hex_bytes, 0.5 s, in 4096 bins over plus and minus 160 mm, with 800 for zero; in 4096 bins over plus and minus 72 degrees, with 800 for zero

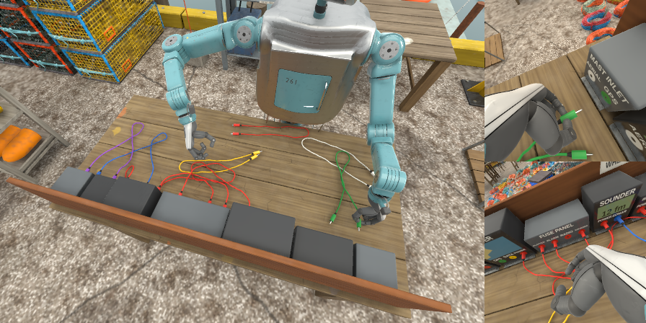R -137 690 461, 80 57 -21, -56 56 -61, 15, tips 18 26 107, 17 68 108, 7 43 74. L 396 802 216, -58 79 -20, -81 -56 16, 1, tips 18 -35 106, 19 -57 107, 6 -45 62. Base. Camera 1672, -2 86 51, 100 3 0

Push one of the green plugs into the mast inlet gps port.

800800800800800800D7B80080080080080080080080080095E7938F47FE8077FCFE88007F07EB8008197E0800803810800800800
